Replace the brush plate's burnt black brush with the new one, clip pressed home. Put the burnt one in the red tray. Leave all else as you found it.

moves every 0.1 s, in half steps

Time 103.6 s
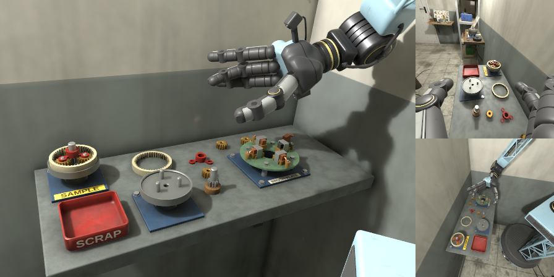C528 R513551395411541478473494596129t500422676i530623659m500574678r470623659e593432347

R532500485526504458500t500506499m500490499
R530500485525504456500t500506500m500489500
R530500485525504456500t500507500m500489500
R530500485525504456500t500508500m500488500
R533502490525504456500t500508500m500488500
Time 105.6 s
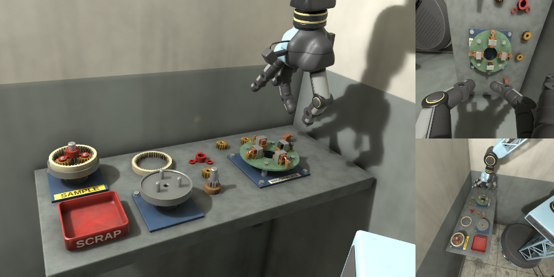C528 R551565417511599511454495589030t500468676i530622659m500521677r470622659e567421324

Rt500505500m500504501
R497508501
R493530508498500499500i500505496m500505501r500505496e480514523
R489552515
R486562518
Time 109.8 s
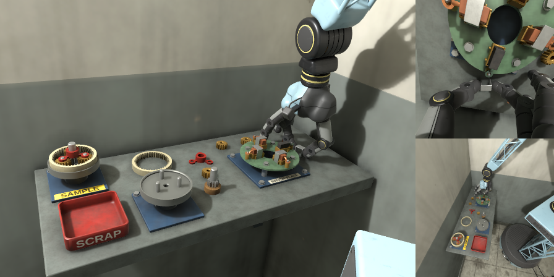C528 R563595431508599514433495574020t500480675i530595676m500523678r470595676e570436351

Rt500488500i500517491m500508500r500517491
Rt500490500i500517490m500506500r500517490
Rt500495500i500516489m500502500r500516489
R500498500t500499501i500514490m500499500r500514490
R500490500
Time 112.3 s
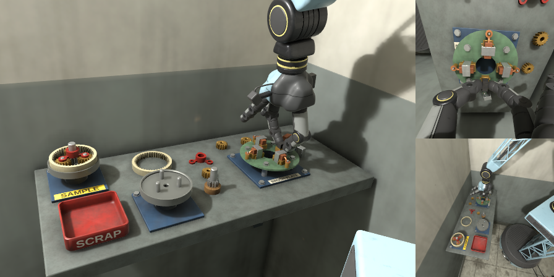C528 R548586421511599511454495589008t500484676i530622659m500516678r470622659e559431339

R501474498t500507498i500497502m500490497r500497502
R492446493501502503500t500507498i500497502m500489496r500497503
R478424484503504505500t500508497i500494505m500488495r500497502
R443434460508512513500t500509497i500493505m500487495
R411464437514518521500t500509496i500493505m500485494r500499501
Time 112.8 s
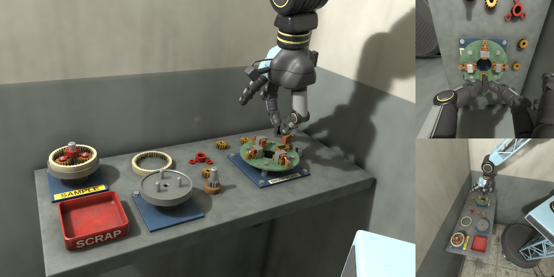C528 R542573417507599514458490590007t500485676i530615665m500515678r470617664e563423328

R395482423515520526500t500510496m500484494r500495504
R393486423514522528500i500495503m500483493r500494504
R395486423510522527500t500511495i500495503m500482492r500498502
R392490425506522525500t500512495i500495503m500481492r500498501
R390494424503522524500i500496502m500480491r500496502
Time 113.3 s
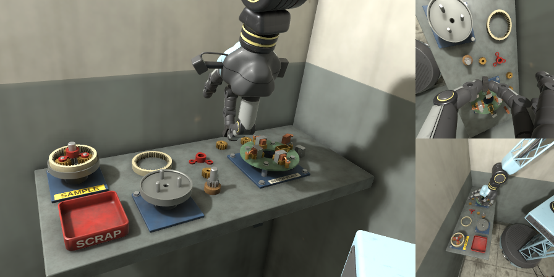C528 R512569397488596527483471594006t500485676i530607670m500515678r470613666e560417311

R392498425498520520500t500513495i500496502m500479491r500496503
R392504425493520516500t500514494i500496502m500478490r500495503
R390508426489522515500i500497502m500477489r500494503e453508476
R390510426484522511500t500515493i500497502m500476488r500497502
R391512427481520506500t500516493i500497502m500475488r500496502
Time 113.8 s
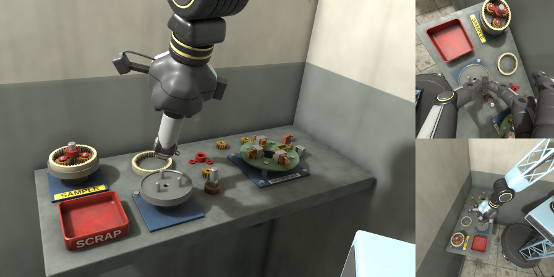C528 R481570377480595524507477597006t500485676i530602672m500514678r470605671e548418303

R392514431482520505500t500517492i500496502m500474487r500495503
R395518430482520505500i500496502m500473487r500496502
R417534444484516505500t500518492i500496502m500472486r500495502
R447552464489510503500
R473558485495506503500i500497501r500495502
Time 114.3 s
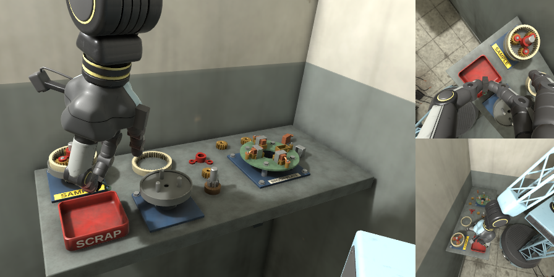C528 R457578361480597513524492597006t500486675i530597675m500514678r470599674e532425304

R491552495
R503530499
R504510501
hold
hold
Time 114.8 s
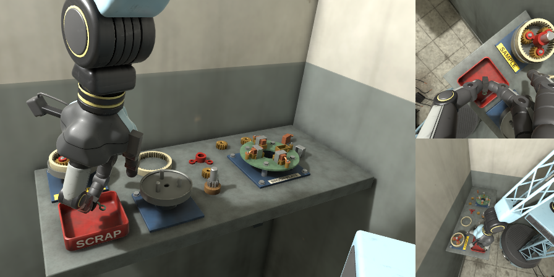C528 R456586361480597513525493597006t500486675i530595676m500514678r470596676e527429307

hold
R497514501
R496530501
R497532501
R500524500t500514494m500478490r500499501
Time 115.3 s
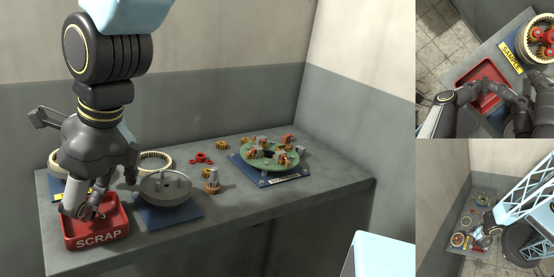C528 R455591361480597512525493597006t500486675i530595676m500514678r470596676e525431309

R502514501t500505498m500492497r500499500
R500508500t500499500m500500501r500501500
Rm500501500r500501500
Rt500499500
Rt500499500m500500499
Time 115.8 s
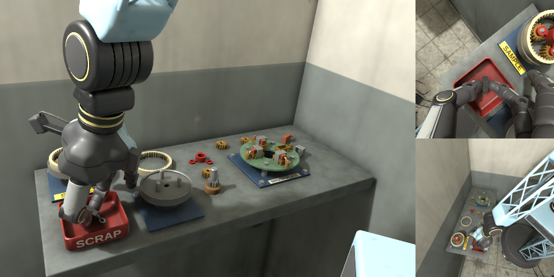C528 R455593361479597513525493597010t500484676i530595676m500517679r470597676e523432310

Rt500497500m500502499r500499500
Rt500492499i500510495m500506499r500509495
Rt500490500i500516491m500508500r500516491
Rt500493500i500517490m500505500r500517490
Ri500515490r500516489
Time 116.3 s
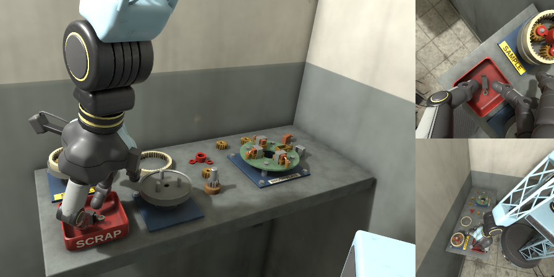C528 R455593361479597513525493597025t500475676i530608669m500523678r470610669e523432310

R502498501i500511492r500514490
R502488501i500509494r500511492
R500472500i500506496
R502440501i500505496r500503498
R507412504500504500500t500501500i500504497
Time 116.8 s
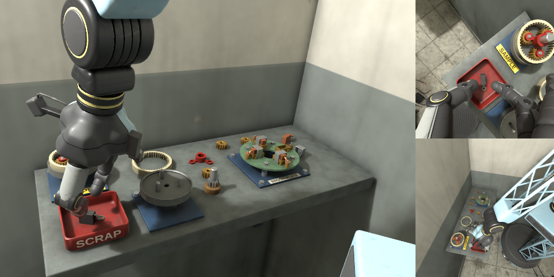C528 R456583361479597513525493597026t500474676i530622659m500523678r470623658e527429307

R535416528499518502500i500503498m500498500
R565440557501536504500t500507498i500498502m500490497r500497502
R585466576502548507500t500502500i500499500m500498500r500501499
R592482580501554509500t500505498i500499500m500493498r500499501
R597492582503554509500t500499501i500504497m500503502r500503498
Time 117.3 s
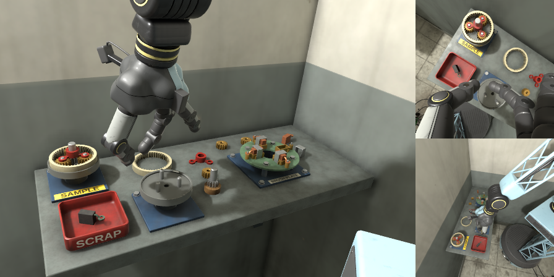C528 R475571378480596522561495579016t500478675i530619662m500517676r470623658e540421302

R599494585503554511500i500503497
R595494584501554511500i500503497r500501499
R597496584499554510500i500505496
R594500585494554511500i500503497
R597502584492552510500
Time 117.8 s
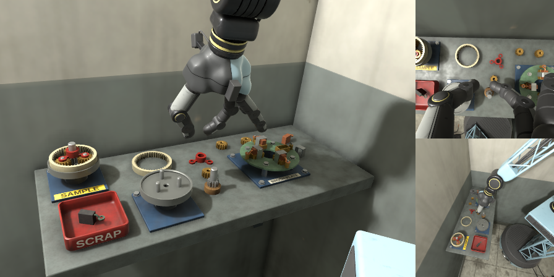C528 R502570401483594529592505539020t500477676i530620661m500520678r470625657e546420308

R596506586489552507500i500505496
R594510585485554506500i500503497
R592512585482554503500
R594514585479552501500i500505496
R594518585475552498500i500505496e461552574
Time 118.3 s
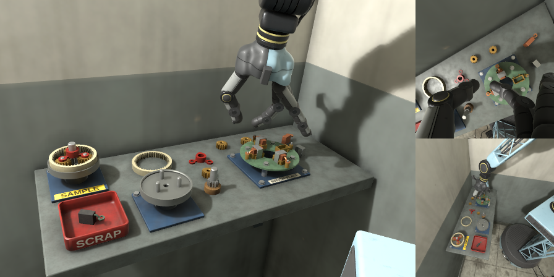C528 R529573423491598519599511488020t500477676i530619662m500520678r470625657e544427323

R594520587475554494500i500508493e454564582
R590522586475554492500i500504496e459572588
R592522585478554491500e469580595
R588528579481550487500
R576534571483542488500
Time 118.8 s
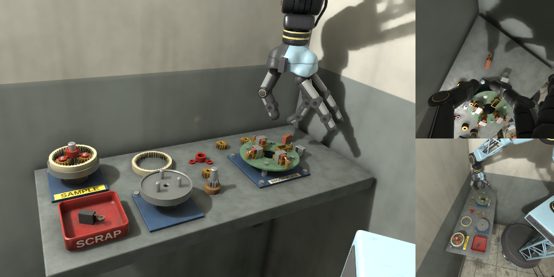C528 R551579443503600500583497444020t500477676i530624657m500520678r470625657e535447347

R547542543490526492500
R518546514497510497500
R502528501503502499500
R498510499
hold
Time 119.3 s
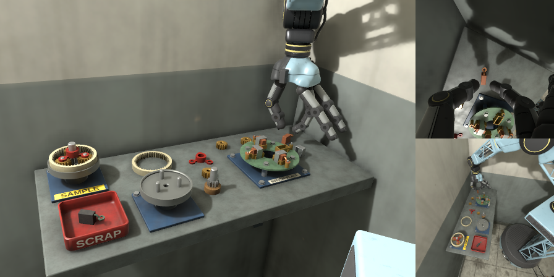C528 R558588449506600495575492435020t500477676i530625657m500520678r470625657e534457357

hold
hold
R500506500500504500500
R498514499500508500500
R498522499
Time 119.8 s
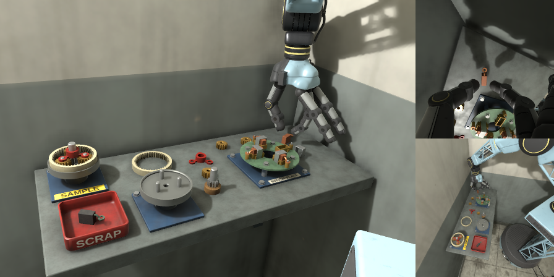C528 R557590449506600495573492432020t500477676i530625657m500520678r470625657e533458357

R501524498
R503522499
R500520500t500502500m500498500
R500514500t500505500m500495500
R500506500
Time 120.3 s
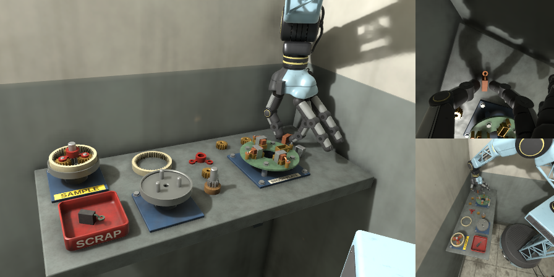C528 R557595449506600494573492432015t500479676i530625657m500518678r470625657e533461359

Rt500505500m500495500
Rt500505500m500495500
Rt500505500m500495500
Rt500503499i500500501m500495498
R500498500t500509496i500495505m500484493r500494505
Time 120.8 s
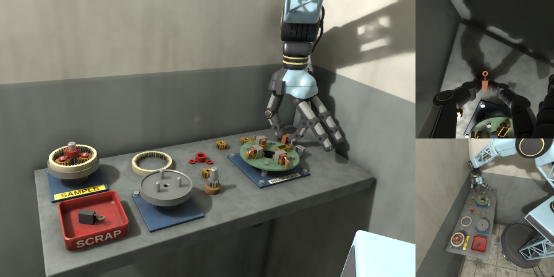C528 R557595449506600495573492432008t500483676i530625656m500514679r470625657e533461359

R501482498t500516492i500493506m500474486r500493506
R497462489500504500500t500518491i500491507m500472485r500493506
R488448454500516500500t500518492i500492507m500471486r500492506
R477446415500530500500i500492506m500472486r500492506
R468450391500538500500i500492505r500492506
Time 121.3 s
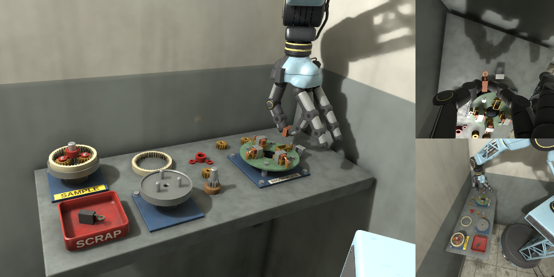C528 R554584436505600494562493422006t500484675i530613667m500513678r470613666e531451349

R468462386498538499500i500492505r500492505
R477490415498528499500i500492505r500492505
R488512452498516499500i500492505r500492505e479496474
R495516482496508499500i500492505r500492505e485508495
Re495506503
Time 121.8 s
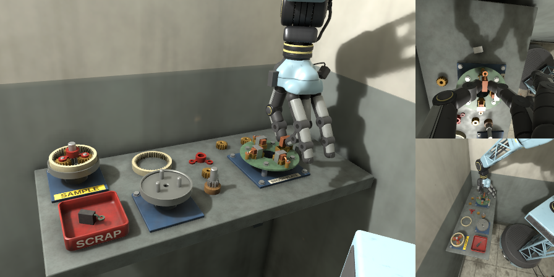C528 R549583421504600493546492411006t500484675i530601674m500513678r470601674e526443335

R501500498
hold
hold
R499504502499500497500
R496508505
R494510504499502497500
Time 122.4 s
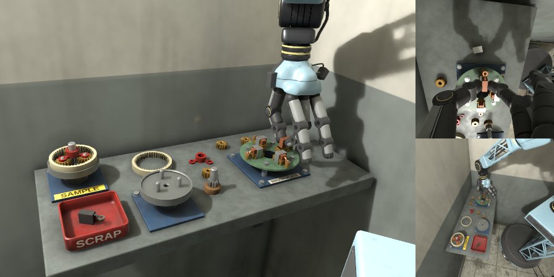C528 R548583421505600492546490412006t500484675i530599675m500513678r470599675e525445336

R499510502
R502510501
R501512498
R501510498
hold
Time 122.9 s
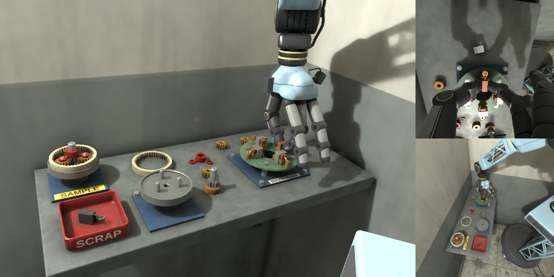C528 R548586421506599492545490411005t500484675i530599675m500513678r470599675e524447338

hold
R503502499500498500500t500513495m500480491
Rt500504499m500494498
R501500498t500499500m500501500
hold
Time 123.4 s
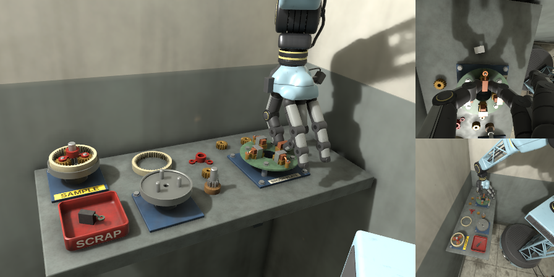C528 R548586421506600492546490412009t500483676i530599675m500515678r470599675e524447338

Rt500499500
R503500499t500499500m500500499
R503492499t500497500m500503500
R504482501t500492500i500510494m500508500r500510494
R515476511502494501500t500489500i500514491m500510500r500514491
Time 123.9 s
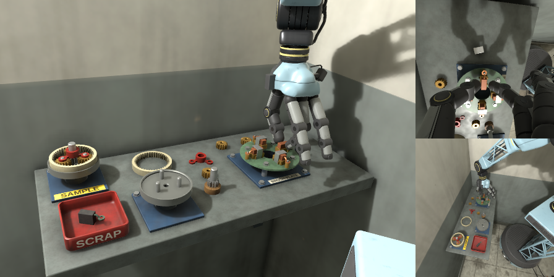C528 R549584422506600492546490412018t500478676i530603673m500520678r470603673e525446337

R532478523503484503500t500493500i500515491m500507500r500515490
R553500536503472505500i500514490r500514490
R565522545503466505500i500513490r500513490
R553532538503472503500
R532524523503484503500i500506495
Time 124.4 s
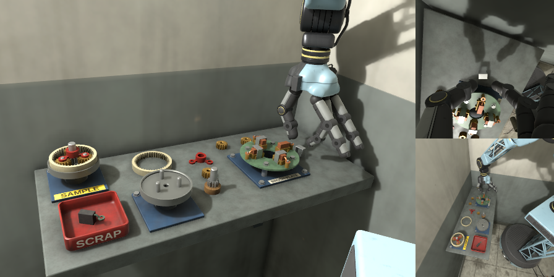C528 R562587431504600495566494425029t500473676i530623659m500525678r470623659e535446346

R513512506504492501500r500503498
R504504501502498501500
Ri500501499
R500500500
R500504500r500501499
